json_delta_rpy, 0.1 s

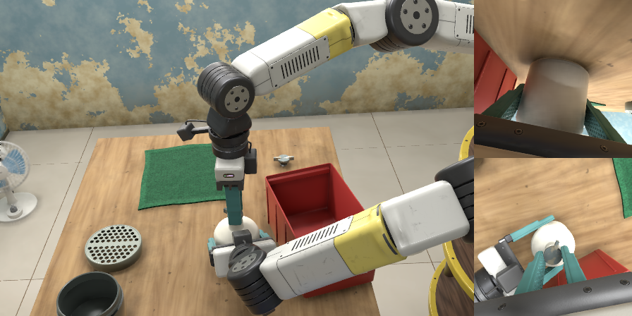R 765 82 134, 0 0 -100, -6 -100 0, 29. L 768 71 45, 15 -85 -50, 98 18 0, 89. Camera 723 835 797, 3 -81 -58, -100 0 -6

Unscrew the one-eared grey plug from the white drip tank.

{"right": {"position": {"x": -0.4, "y": 0.1, "z": 0.0}, "rotation": {"roll": 0.0, "pitch": -0.1, "yaw": 6.1}, "grip": 0.52}, "left": {"grip": 0.75}}
